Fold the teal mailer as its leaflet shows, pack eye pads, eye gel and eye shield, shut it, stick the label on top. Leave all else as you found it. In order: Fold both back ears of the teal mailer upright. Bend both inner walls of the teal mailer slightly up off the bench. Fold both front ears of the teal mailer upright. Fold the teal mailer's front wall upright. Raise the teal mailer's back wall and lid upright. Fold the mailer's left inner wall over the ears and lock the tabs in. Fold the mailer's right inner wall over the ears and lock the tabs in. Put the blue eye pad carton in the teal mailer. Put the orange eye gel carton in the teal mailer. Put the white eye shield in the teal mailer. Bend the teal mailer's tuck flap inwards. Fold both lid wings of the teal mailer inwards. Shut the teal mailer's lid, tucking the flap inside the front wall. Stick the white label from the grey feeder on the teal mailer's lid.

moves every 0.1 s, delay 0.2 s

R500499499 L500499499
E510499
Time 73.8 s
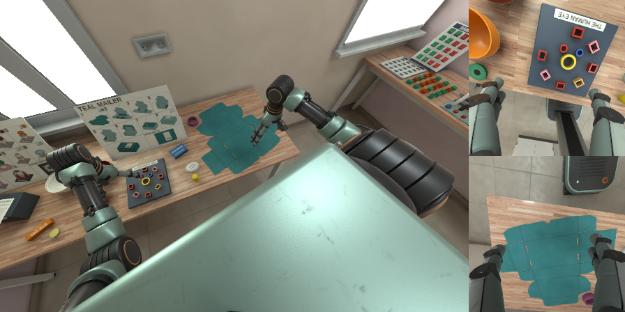C560 R536643359500600500416500445126t500425646i512574647m488574647e596599308 L382657303500600500584500555126t500575645i512426647m488426647e424618239 E467560

E535497
E568494
E595491
E607490
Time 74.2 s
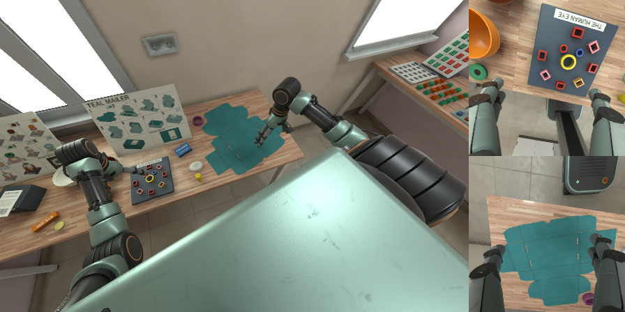C560 R550643354500600499411500455126t500425646i512574647m488574647e603599297 L391657316500600500589500545126t500575645i512426647m488426647e425618247 E473560

E597491
E568494
hold
hold
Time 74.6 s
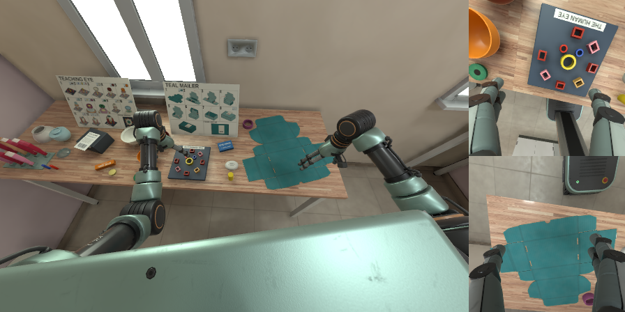C558 R594644322500600500400500495126t500425646i512574647m488574647e620600249 L433658352500600500600500505126t500575645i512426647m488426647e437619275 E497558

hold
hold
hold
hold
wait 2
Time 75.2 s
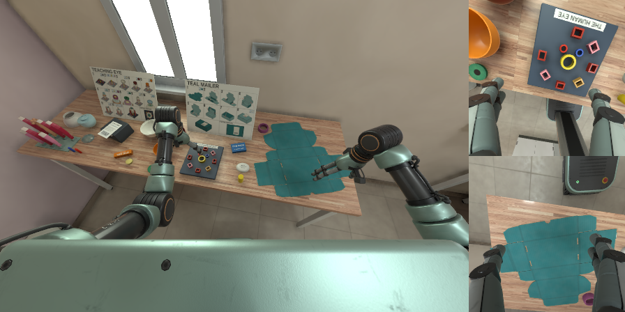C557 R599644317500600500400500500126t500425646i512574647m488574647e621600242 L439658355500600500600500500126t500575645i512426647m488426647e439619278 E500557

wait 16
R499500504501509501500t500501500i500499500m500499500 L510500510500500495500t500498500i500502500m500502500
R499502511502521502500t500510500i500490500m500490500 L522500522501500490500t500490500i500510500m500510500
R498504519502533502500t500512500i500488500m500488500 L527500527501500488500t500488500i500512500m500512500
R497505525502542503500t500511499i500489499m500489499 L525500525500499489500t500489500i500511500m500511500
R495505527502547504500t500508499i500490499m500490499 L516499515500499493500t500492500i500511500m500511500
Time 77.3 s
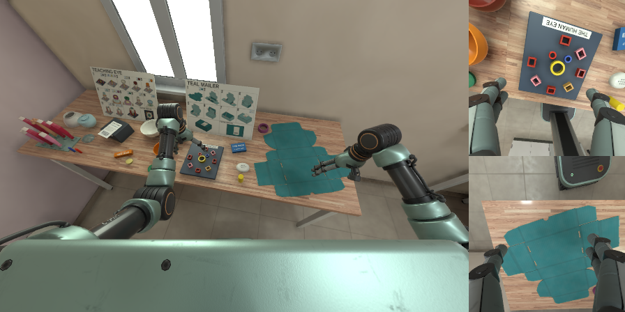C557 R599645322498600502404497527114t500434646i512565647m488565647e617604245 L447659363511599500599489500114t500566646i512435647m488435647e440615284 E500557

R493505526502547504500t500506500i500489500m500489500 L505499504501500497500t500494500i500511500m500511500
R490505525501547505500t500506500i500488500m500488500 Lt500495500i500511500m500511500
R487506526500548506500t500506500i500488499m500488499 Lt500494500i500511500m500511500
R483506526498547506500t500507500i500488494m500488494 Lt500493499i500511495m500511495
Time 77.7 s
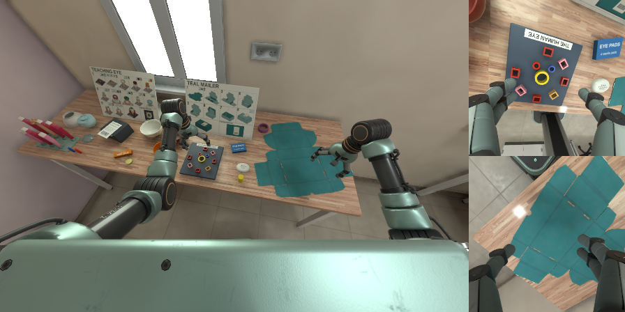C557 R596648334494600506444491582092t500443646i512552647m488552647e607611254 L452659366517598500598483500092t500557646i512448647m488448647e441612287 E500557

R479507527497548506500t500508500i500488489m500488489 L499499500t500492499i500511491m500511491
R474506527496547506500t500509500i500487486m500487486 Lt500492500i500513485m500513485
R471506525495547506500t500509496i500494492m500494492 Lt500491496i500510488m500510488
R465506525494548506500t500509492i500496495m500496495 Lt500491492i500504493m500504493
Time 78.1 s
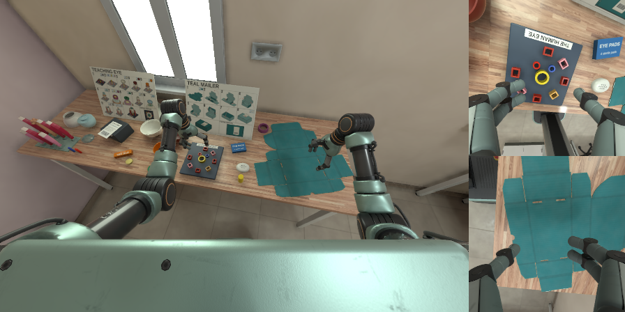C557 R587651345490599507510494599066t500452646i512535636m488535636e593616265 L452659367517598500598483500067t500549645i512464638m488464638e441612287 E500557

R461507525493547506500t500509489i500498498m500498498 Lt500491489i500502497m500502497
R455507525492547505500t500511490i500501500m500501500 Lt500489488i500499500m500499500
R453507523491545504500t500509498i500497498m500497498 Lt500490497i500504499m500504499
R457506518492538503500t500497503i500499499m500499499 Lt500503503i500501500m500501500
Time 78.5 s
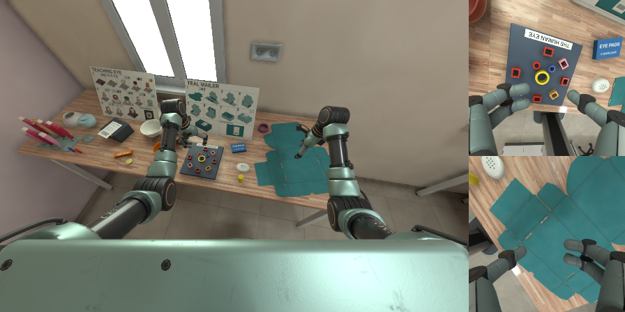C557 R571655356486599505571507570049t500465635i512531632m488531632e576617276 L452659367517598501598483500049t500536634i512469631m488469631e441612287 E500557

R464504513494529502500t500498499 Lt500501499
R469503510495524501500t500501494 Lt500499495
R470503510495523501500t500505496i500497499m500497499 Lt500495497i500504499m500504499
R469504509495522501500t500510496i500492497m500492497 Lt500490497i500508497m500508497
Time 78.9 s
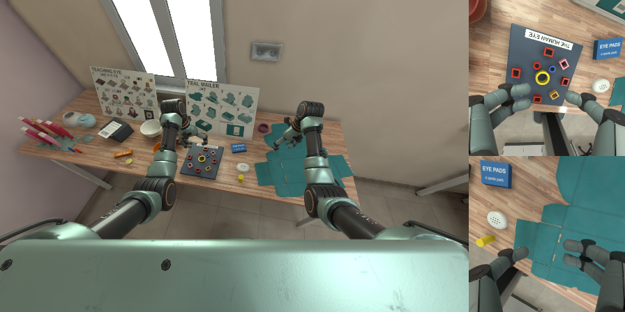C557 R555657363484599501595515529046t500466633i512530631m488530631e563615284 L452659366517598501598483500045t500533632i512470631m488470631e441612287 E500557

R471503509496520501500t500500499i500499500m500499500 Lt500500499i500501500m500501500
R481501505497513501500t500498498i500503501m500503501 Lt500502498i500496501m500496501
hold
R500499498500501500500
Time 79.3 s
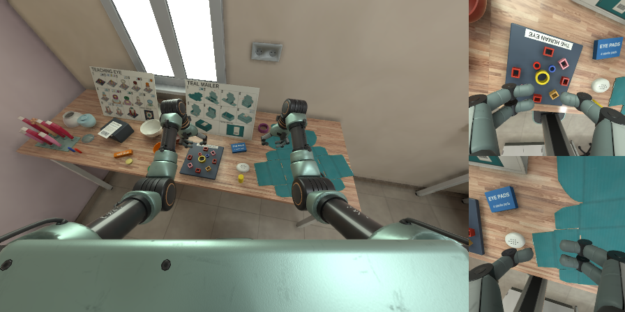C557 R544659367483598499598517501040t500470630i512527630m488527630e555611288 L452659366517598500598483500039t500530630i512473630m488473630e441612287 E500557

hold
R501499499
hold
hold
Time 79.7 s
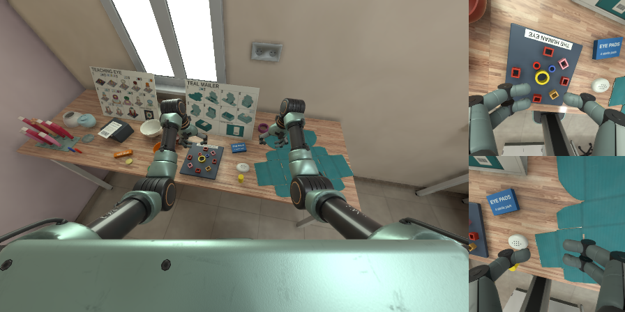C557 R544659367483598499598517500044t500469629i512530630m488530630e555611288 L452659366517598501598483500044t500531629i512470630m488470630e441612287 E500557

hold
R501498498 L500498498
hold
hold
hold
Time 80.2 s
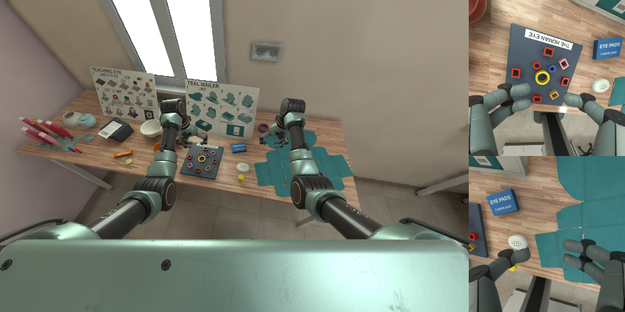C557 R544659367483599499599517500044t500469629i512530630m488530630e555612288 L452658366517598501598483500044t500531629i512470630m488470630e441612287 E500557

hold
B500495501
L500499499 B501487502
B501477503
B502467504
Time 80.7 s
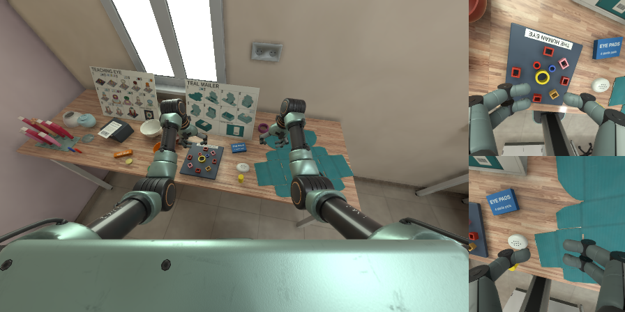C557 R545659367483599499599517500044t500469629i512530630m488530630e557612288 L452659366518598500598482500044t500531629i512470630m488470630e443612287 E500557

B502458505
B503451507
B503445507
B503439508
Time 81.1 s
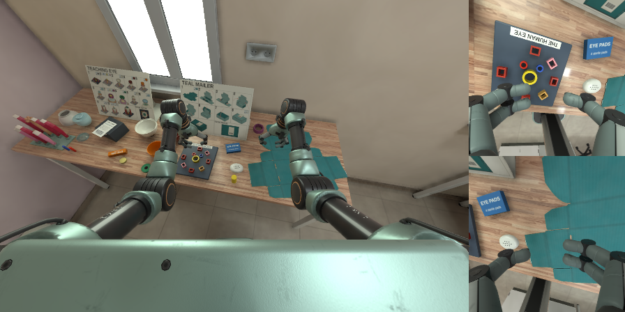C557 R545659367483599499599517500044t500469629i512530630m488530630e559612288 L452659366518598500598482500044t500531629i512470630m488470630e444612287 E500557

B503435509
B504431510
B504430509
B504427509
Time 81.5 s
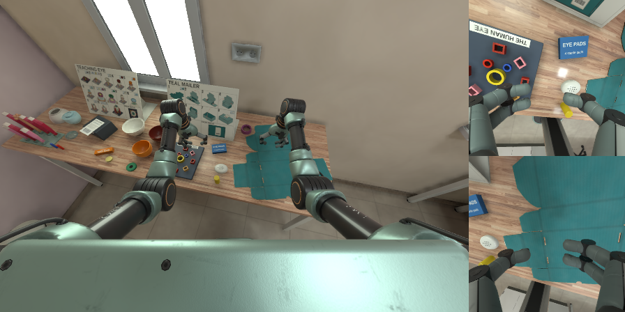C557 R544659367483599499599517500044t500469629i512530630m488530630e559612288 L452659366518598500598482500044t500531629i512470630m488470630e445612287 E500557

B504430509
B504431509
B503434509
R499499499 B503440508
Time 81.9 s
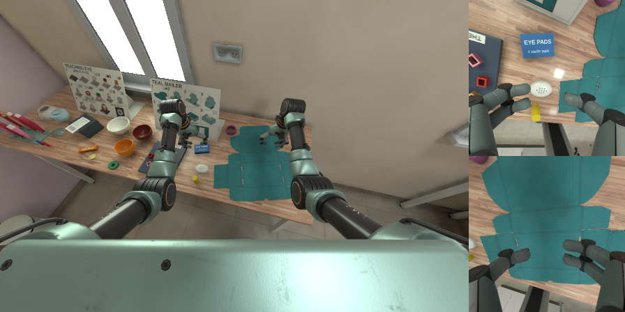C557 R544659367483598499598517500044t500469629i512530630m488530630e558612288 L452658366517598500598483500044t500531629i512470630m488470630e444612287 E500557

B503446507
B503454506
B502460506
B502469505
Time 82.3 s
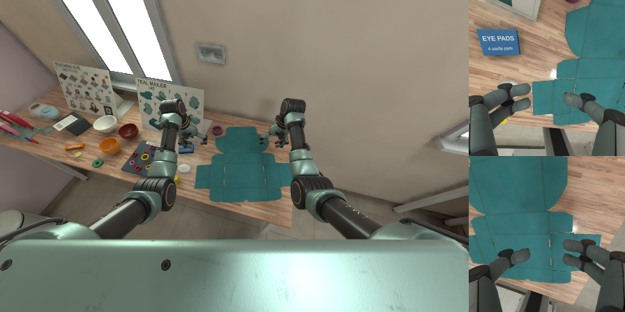C557 R543659367482598499598518500044t500469629i512530630m488530630e556612288 L451658366517599501599483500044t500531629i512470630m488470630e442612287 E500557

B501478503
B501488501
hold
hold
